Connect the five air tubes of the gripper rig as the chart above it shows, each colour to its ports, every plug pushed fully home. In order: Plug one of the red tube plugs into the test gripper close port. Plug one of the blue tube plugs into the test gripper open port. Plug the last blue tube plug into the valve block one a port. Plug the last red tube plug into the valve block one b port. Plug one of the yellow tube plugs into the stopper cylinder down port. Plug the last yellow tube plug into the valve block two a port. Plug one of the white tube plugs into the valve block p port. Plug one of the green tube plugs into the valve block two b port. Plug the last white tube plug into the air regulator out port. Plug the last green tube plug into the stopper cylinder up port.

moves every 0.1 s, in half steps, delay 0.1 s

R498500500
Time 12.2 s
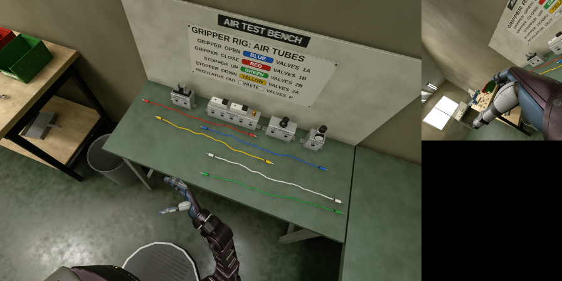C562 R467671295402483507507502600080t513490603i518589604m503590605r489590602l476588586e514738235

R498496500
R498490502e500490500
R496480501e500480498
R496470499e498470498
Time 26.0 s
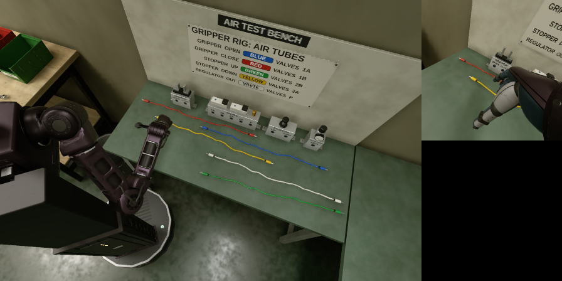C562 R442726388467594512533500594060t513489603i513588604m505537563r491533556l482533550e430692297

R467522563t500512496i500488494e530512545
R459532584498502500500t500515490i500488490e523524568
R455536593t500513488i500490488e498538583
R450536598500502498500t500512491i500490492e478544592
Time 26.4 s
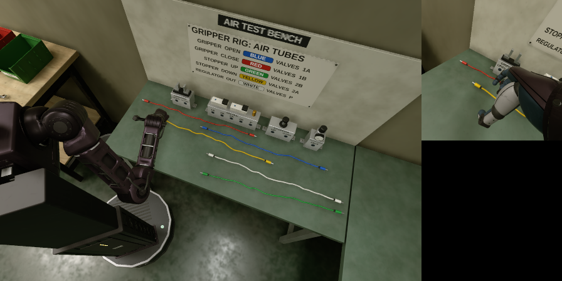C562 R436731402467594511534501594037t513505597i513573597m505537562r491533556l482533550e434695306

R449534596500502498500t501511495i501490496
R451536596500502498500t501509498i501491499
R453536597500502498500t501509499i501493500
R453534593t500504499i501496499m500500499r500501498
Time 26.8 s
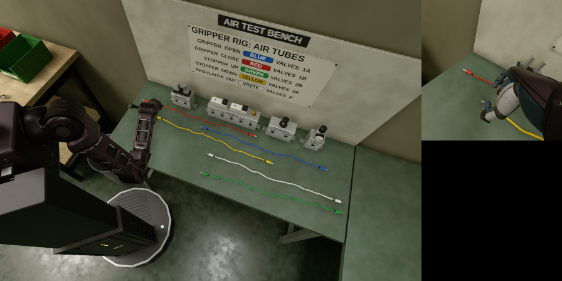C562 R426739422468594511535501594018t514517591i514561592m505537562r491533556l482533550e428704326

R455532587500502500500t500499500i501496500m500499500r500500499
R465524566t500503500i500498499m500499500
R475516542t500506498i501490496m500500498r500500499l501500499
R488508520t500501500i500498500m500501500r500500501l501500500
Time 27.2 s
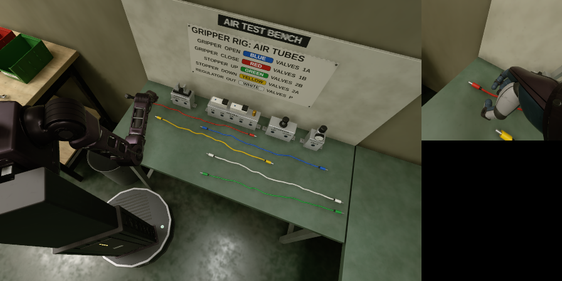C562 R418745439468594511536501593012t514521590i515556591m505536562r492533555l482533550e421706344

R495502507t500501500
Rt501508498i501494499m500500499r500500499l500500499
Rt501502500i500501501m500500501r500501500l500500501
Rt501504499i501496499m500500499r500500499l500500499
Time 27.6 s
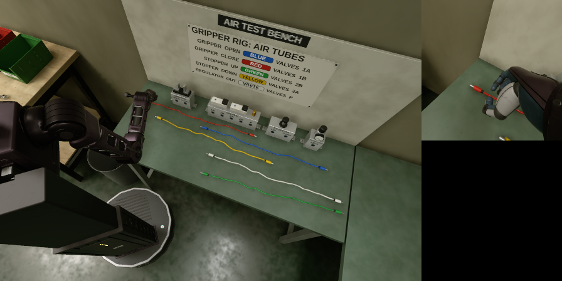C562 R417746441468594511536501593003t514527589i515550590m505537561r492534555l482533549e419706346

Rt500497502i499504502m500500501r500500501l500500501
Rt500497501i499503501
hold
R498500498
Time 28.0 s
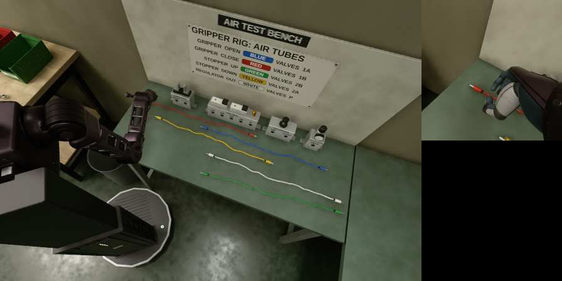C562 R417746441468594512536501593007t515525590i515553592m505537562r492534556l482533550e419706346

hold
R498500498
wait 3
R495516527
R492534551502502500500
